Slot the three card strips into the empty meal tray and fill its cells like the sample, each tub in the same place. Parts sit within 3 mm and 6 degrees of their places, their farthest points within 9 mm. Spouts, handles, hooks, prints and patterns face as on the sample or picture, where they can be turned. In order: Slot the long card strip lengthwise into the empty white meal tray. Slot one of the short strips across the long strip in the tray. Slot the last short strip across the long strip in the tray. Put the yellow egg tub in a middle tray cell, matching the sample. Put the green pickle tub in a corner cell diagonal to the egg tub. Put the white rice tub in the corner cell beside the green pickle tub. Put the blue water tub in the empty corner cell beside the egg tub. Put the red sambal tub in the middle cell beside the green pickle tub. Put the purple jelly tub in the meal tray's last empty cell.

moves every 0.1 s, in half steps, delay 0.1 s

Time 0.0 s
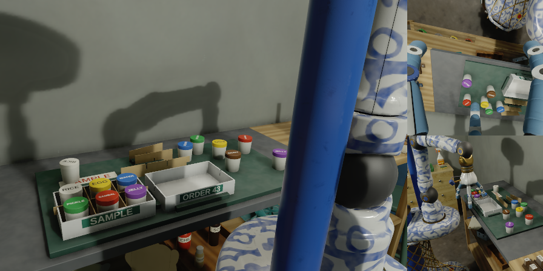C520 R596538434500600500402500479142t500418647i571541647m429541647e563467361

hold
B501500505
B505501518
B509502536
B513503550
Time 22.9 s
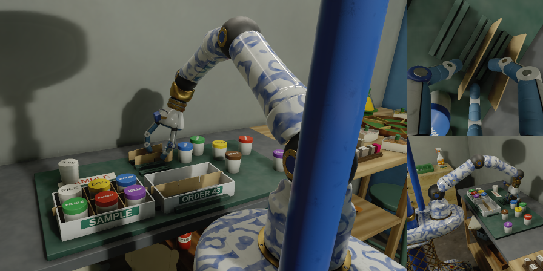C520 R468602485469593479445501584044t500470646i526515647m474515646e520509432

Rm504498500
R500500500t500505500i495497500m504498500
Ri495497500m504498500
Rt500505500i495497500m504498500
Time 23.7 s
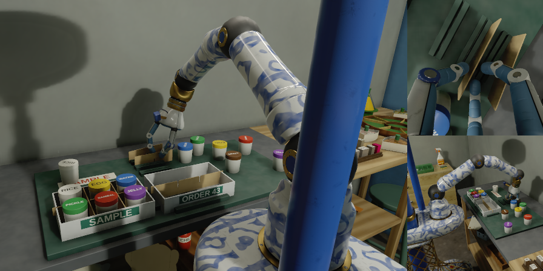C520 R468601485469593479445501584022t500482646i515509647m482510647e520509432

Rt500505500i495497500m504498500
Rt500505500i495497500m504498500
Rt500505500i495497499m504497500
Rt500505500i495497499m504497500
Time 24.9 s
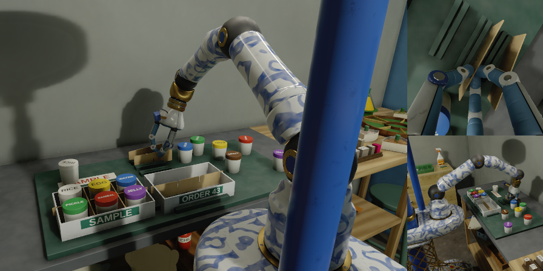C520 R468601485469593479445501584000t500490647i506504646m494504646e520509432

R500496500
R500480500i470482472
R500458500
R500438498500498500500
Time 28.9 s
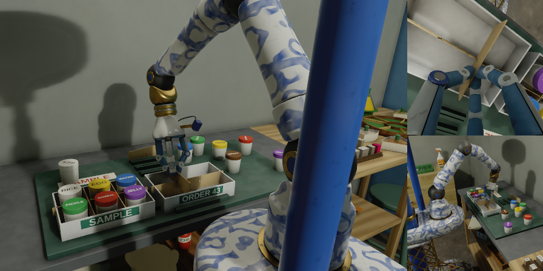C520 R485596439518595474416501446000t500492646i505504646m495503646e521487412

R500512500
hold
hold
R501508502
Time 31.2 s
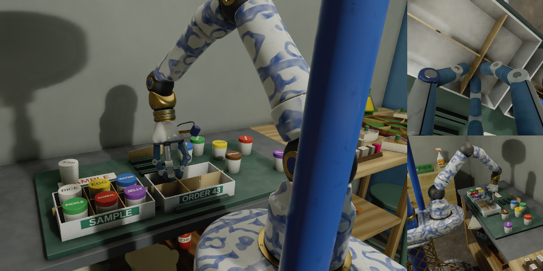C520 R483599441518595473416500446019t500482646i516509646m487508645e520490415

R500484500m498501501
R500494500m500499500
Rm501499500
hold
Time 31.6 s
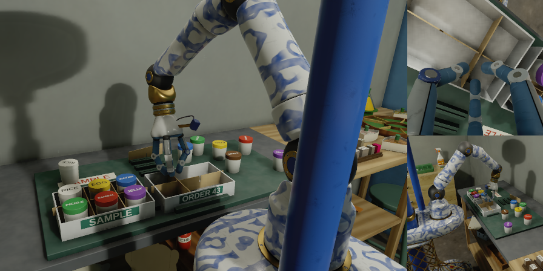C520 R483596442518595473416500446023t500481647i516510647m483510647e520489414

R500498498t500497500i502501500m499501500
R500484500t500492500i507504500m493504500
R499468506500504500500t500489500i509505500m491506500
R491462529500520500500
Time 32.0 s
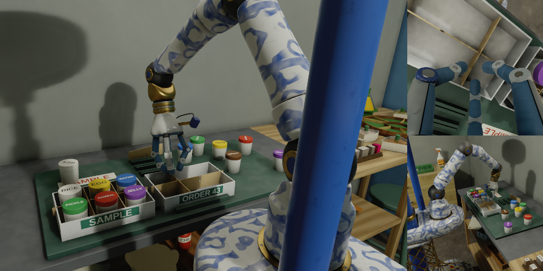C520 R483593442518595473415500447030t500477647i520511647m480511647e521488413

R481468553498538500500
R468482581496560499500m498501500
R461494602496576499500
R459500611496582501500
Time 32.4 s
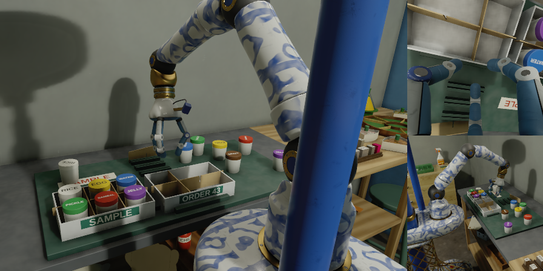C520 R477587455507594467402501480043t500470647i525515647m474515647e520492418

R458504613498584501500
R459506611498584501500
R459506607497582503500
R465508594499572504500
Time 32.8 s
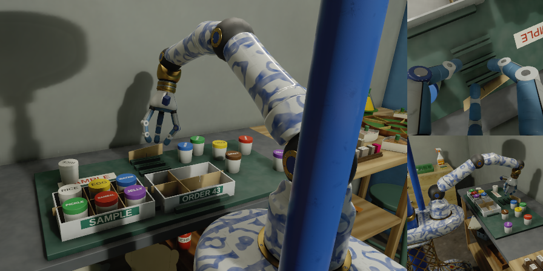C520 R467588480486593467409501542044t500470647i525515647m474515647e516510431

R471508575500558502500
R482506549500538502500
R489504528501522502500
R495500513
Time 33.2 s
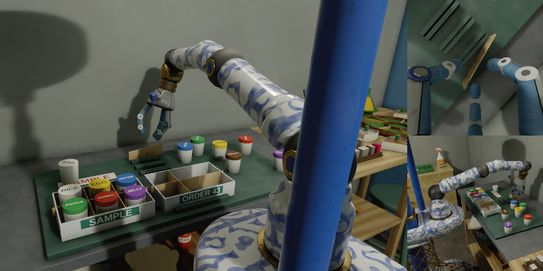C520 R461589494474593473430501572044t500470647i525515647m474515647e514526438

hold
hold
hold
hold
B503500500
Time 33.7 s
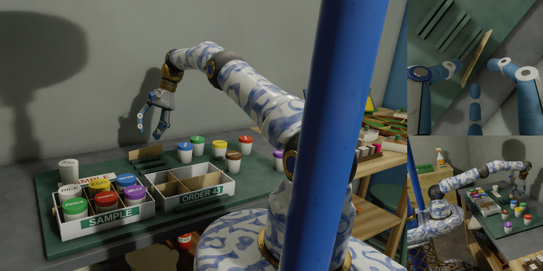C520 R461589495473593475432500573044t500470647i525515647m474515647e514527438

B506500500
R500502502 B506500500
hold
hold
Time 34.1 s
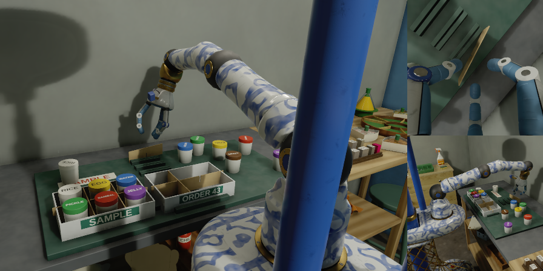C520 R459589497473593475432500573044t500470647i525515647m474515647e513527440

hold
hold
R499510498t500502500i497498500m502499500
R499524496499498498500t500505500i495497500m504497500
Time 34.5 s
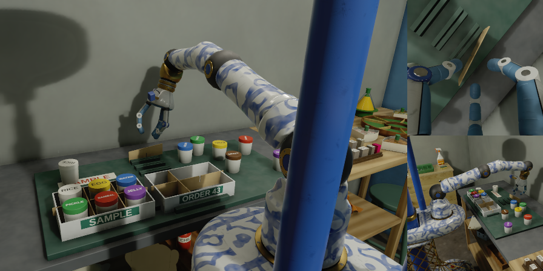C520 R460589497472593475432500573044t500470647i525515647m474515647e513527440

R499536496t500505500i495497500m504497500
R499542498t500505500i494497500m504497500
R500536498t500505500i494497500m505497500
R500530500t500505500i494497500m505498500
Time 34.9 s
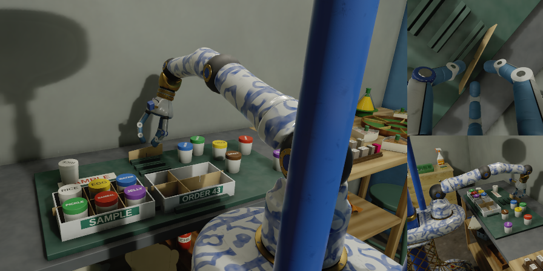C520 R459598496474593474431501573032t500476647i520511647m479512647e513530440

R500520500t500505500i494497499m505498500
R500510500t500505500i494497499m505497500
R500504500t500505500i495497500m505497500
R500502500t500505500i496497500m505497500
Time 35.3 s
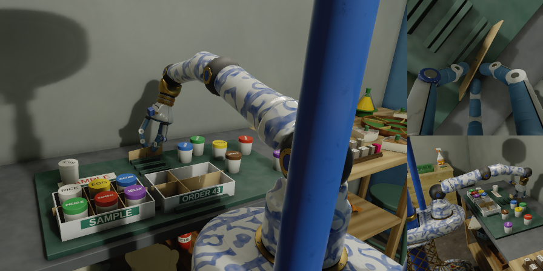C520 R459601496474593474431501573019t500482647i513508647m484509647e513531441

Rt500505500i496497500m505497500
Rt500505500i495497500m505497500
Rt500505500i495497500m505497500
Rt500505500i495497500m505497500
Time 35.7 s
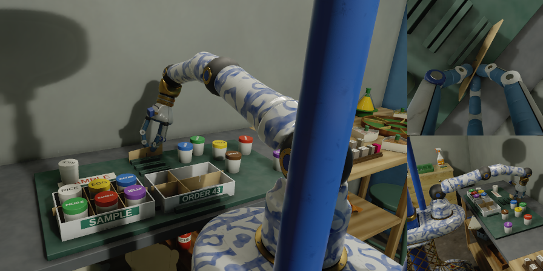C520 R459602496474593474431501573007t500488647i508505647m490506647e513531441

Rt500501500i499499500m505497500
Rt500502499i497498498m502498498
Rt500512493i485491489m514492490
Rt500522486i473484478m524486479
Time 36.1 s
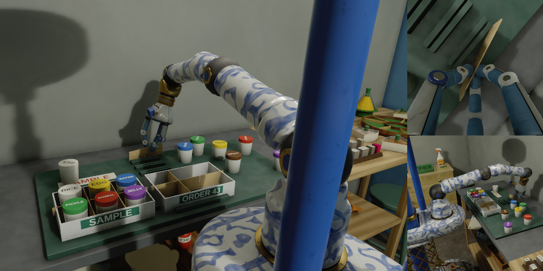C520 R459602496474593474431501573003t500489647i507504647m493504647e513531441

Rt500527481i468481470m531482471
Rt500526482
Rt500525483m530483473
hold
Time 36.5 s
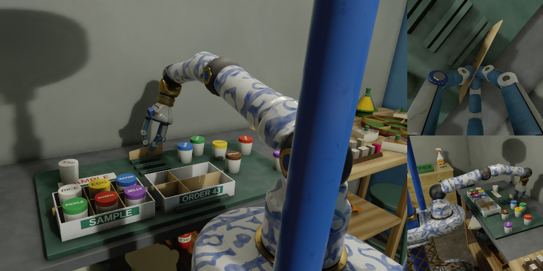C520 R459602496474593474431501573000t500492646i505503646m495503645e513531441

R500496500
R500480500m529483473
R503460497500498500500
R512436484500488500500
R524424471500476498500
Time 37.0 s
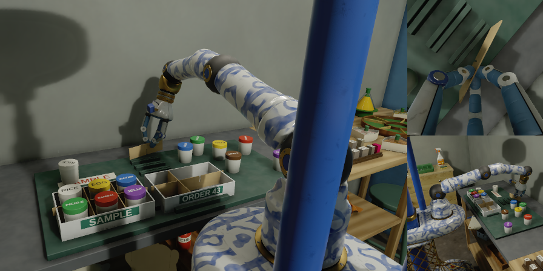C520 R460597496474593474431501572000t500491646i505503646m495503645e513529440

R541436448502460499500
R556458429502444499500
R563478419502436499500
R566492415502432499500
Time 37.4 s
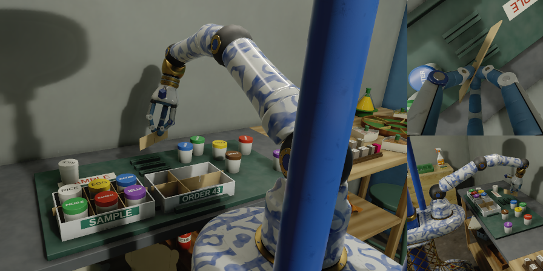C520 R468584485483594469413500550000t500491646i505503646m495503645e517511434

R568502414502430499500
R568508414502430499500
R566512413502432499500
R565514417502434499500
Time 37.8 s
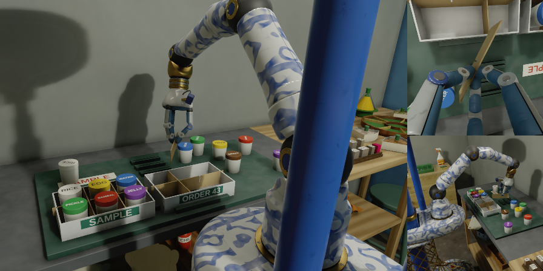C520 R484584466499594467400499500000t500491646i505503646m495503645e524493423

R557514427500442498500
R547514441500452498500
R530510462500468498500
R517506480500484500500
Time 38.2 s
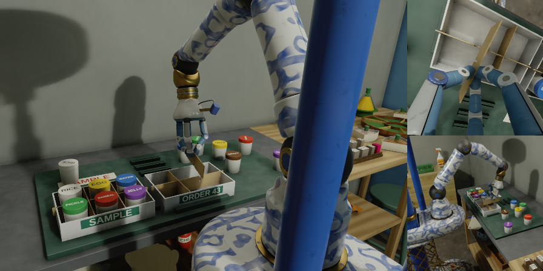C520 R497587451513595471409500458000t500491646i505503646m495503645e529483413

R506504491498494500500
hold
R500500500
hold
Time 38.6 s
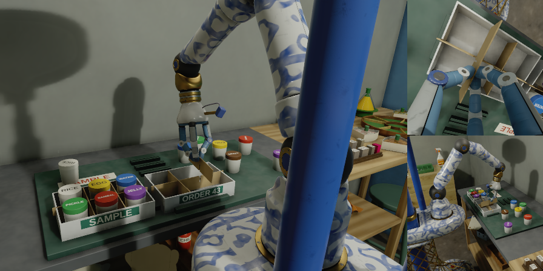C520 R499588448516595472413500451000t500491646i505503646m495503645e529482412

hold
R500506498499498496500
R500512498498496493500
R500512500
R500510500498500500500
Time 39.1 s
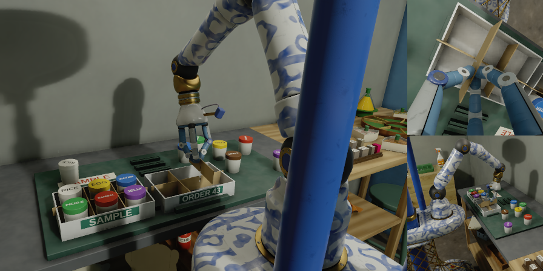C520 R499589448519594471413502450000t500491646i505503646m495503645e528483413

R503508497
R503506497
R500506498
R500508500
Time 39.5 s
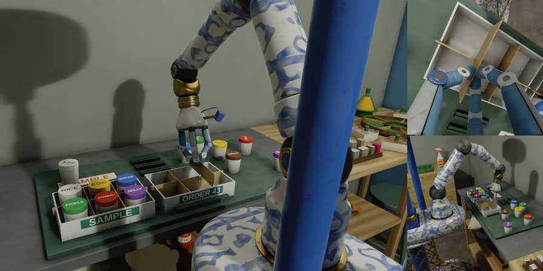C520 R500591447519594470413502450000t500491646i505503646m495503645e528484414

R500508502499500498500
R500508502495500497500
hold
hold
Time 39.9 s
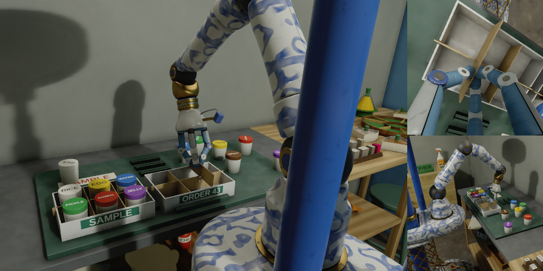C520 R499593447520593469413502450000t500492646i505503646m495503645e527486416

hold
R500508500502498500500
R500514502506498501500
R502514500506498501500
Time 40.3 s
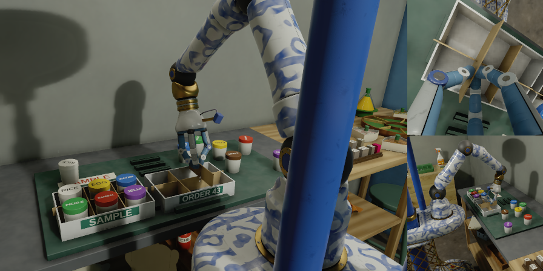C520 R499593447520593469414502449000t500492645i505503646m495504645e527486416

R502514500
R502516500502500500500
R502516500
R502512499
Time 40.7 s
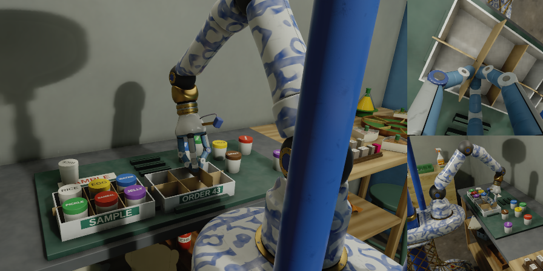C520 R499596448520594471414502449000t500492645i504503646m495504645e526486416

hold
hold
hold
R502508500501498502500
R502514500501496502500
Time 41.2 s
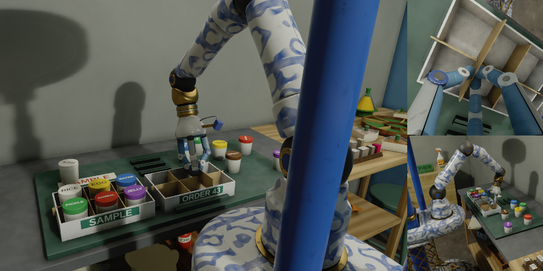C520 R499597448520594471414502449000t500492645i504503646m494504645e526487417

R502516500
R502518500
R502518500
R502516500
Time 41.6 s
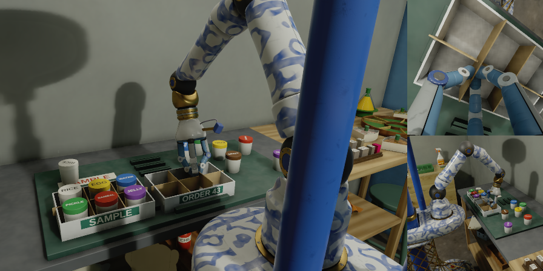C520 R499600448519594472415502447000t500492645i504504646m495504645e526488418

hold
R501506502
hold
hold
R501502502t500513493i483490488m516490489
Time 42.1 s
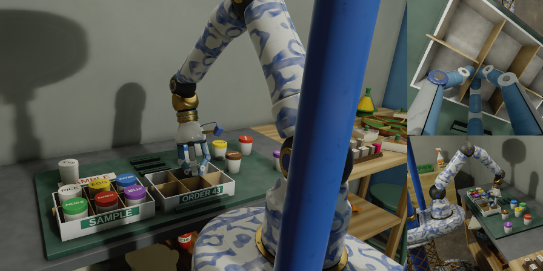C520 R499601447519594472415502447000t500492645i505504646m494504645e526488418

R501500502t500499500i499500500m501500500
Ri501500500m499500500
Rt500499500i501500500m499500500
R500500502t500499499i501500499m499500499
R499500504t500498499i502501499m498500499
R497500505t500491500i510505500m493503500
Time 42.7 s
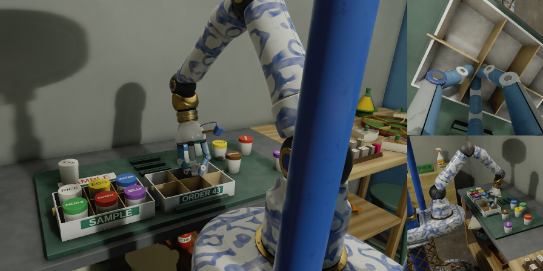C520 R499601448519594472415502447003t500489646i506505646m492505646e526488418

R496498507t500491501i511505500m492503501
R496490507t500494501m493503501
R494484507t500499501i505502501m493503502
R495478505m493503502
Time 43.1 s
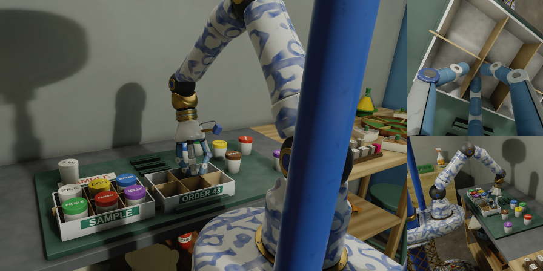C520 R498600449519594472415502447018t500481646i515509646m489508645e525488419

R498474501i499499500
R500484500i499499500m498501500
Rm501499500
R500500500
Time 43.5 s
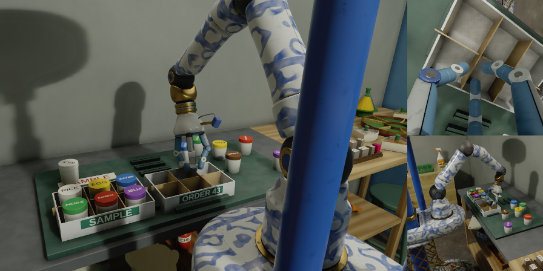C520 R498596450519594473415502447023t500481647i517510646m482510647e526487417

hold
R500496500t500497500i502501500m498501500
R500482502t500492500i507504500m493504500
R502466507t500486500i512507500m488507500
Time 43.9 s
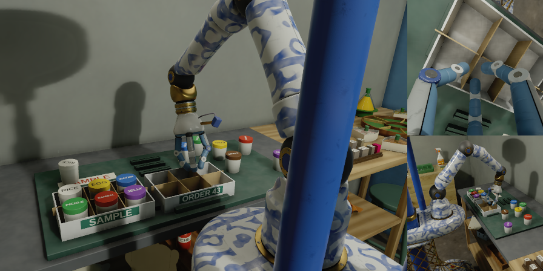C520 R498596450519594472415502447022t500481647i516510647m484509647e526487417

R513460524503506503500t500483500i515509500m485509500
R522464546509512506500t500482500i516509500m484510500
R530478571513518507500t500485500i514508500m486508500
R538492589517522508500
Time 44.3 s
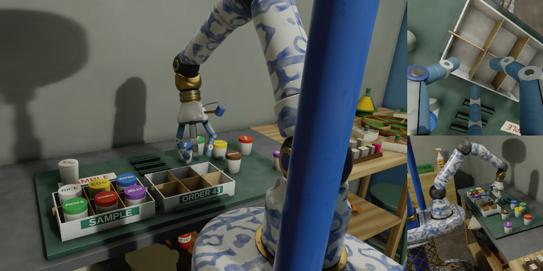C520 R500588455516595475413501451056t500463647i531518647m469518647e529484415

R542500599518524509500
R543502601518524509500
R543504601521524507500
R540504596521524505500
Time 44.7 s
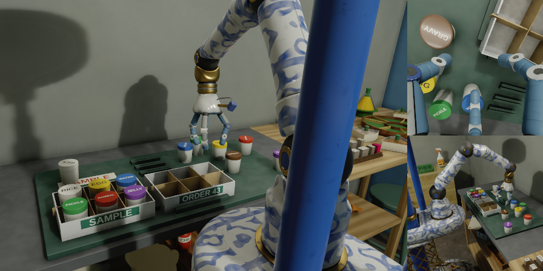C520 R508587476506599485405501468076t500454647i539523647m461523647e534487420

R535504585517522504500
R529506569516516504500
R520506546512510503500
R509502523506506501500
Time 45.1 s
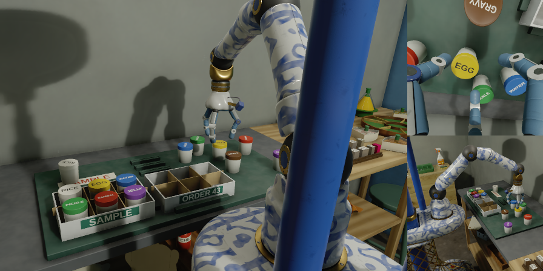C520 R516588496501600497401500483076t500454647i540523647m460523647e537492426

R504502509
hold
hold
hold
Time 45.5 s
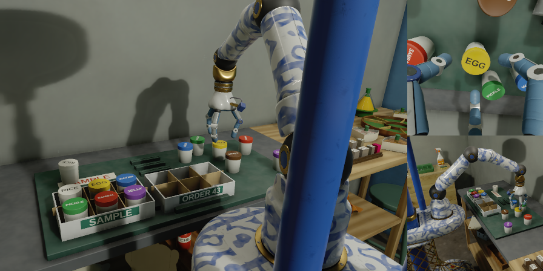C520 R517589499500600499401500486076t500454647i540523647m460523647e538494427

R499512498500500498500t500505500i496497500m505497500
R501526496
R501530496t500505500
R500526498t500505500i496498500m505497500
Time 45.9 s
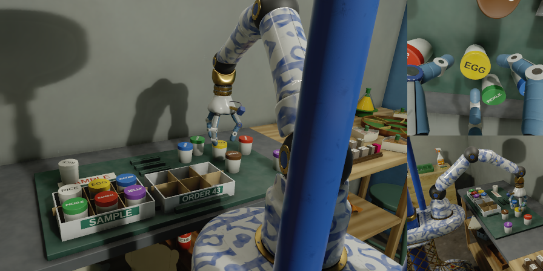C520 R517592498501600500401501486068t500458647i537521647m464521647e537494428

R500516500t500506500i496498500m505497500
R500508500t500506500i495498500m505497500
Rt500506500i496498500m505497500
Rt500506500i496498500m505497500
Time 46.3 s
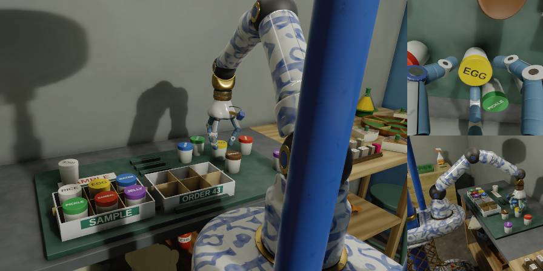C520 R517596498501600500401501486057t500464647i533519647m469518647e537496429

R500500500t500506500i496497500m505497500
Rt500506500i496497500m505497500
Rt500506500i496497500m505497500
Rt500503499i497498499m504498499
